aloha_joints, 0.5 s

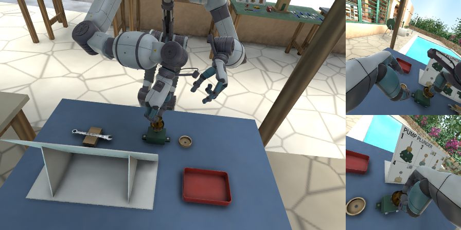R joints 80 6 -73 91 22 -104 88, 713 167 134, 0 -1 -100, 94 -34 0, 0, tips 24 43 133, 27 70 136, 8 55 91. L joints 8 33 10 137 22 -66 82, 588 313 204, 54 -54 -64, -71 -70 -1, 36, tips 21 -19 153, 21 -97 154, 8 -54 93. Torso joints 504. Camera 1274 306 716, -71 -10 -69, -23 97 10
[0.142, 0.584, 0.172, 2.398, 0.389, -1.144, 1.433, 0.31, 0.021, -0.019, 0.153, 0.021, -0.097, 0.154, 0.008, -0.054, 0.093, 1.393, 0.110, -1.279, 1.591, 0.382, -1.815, 1.532, 0.00, 0.024, 0.043, 0.133, 0.027, 0.070, 0.136, 0.008, 0.055, 0.091, 0.504]

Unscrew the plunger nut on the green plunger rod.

[0.144, 0.585, 0.172, 2.399, 0.390, -1.145, 1.434, 0.31, 0.022, -0.019, 0.153, 0.021, -0.097, 0.154, 0.008, -0.054, 0.093, 1.425, 0.236, -1.308, 1.675, 0.520, -1.475, 1.136, 0.00, 0.024, 0.049, 0.131, 0.028, 0.063, 0.132, 0.008, 0.055, 0.087, 0.503]
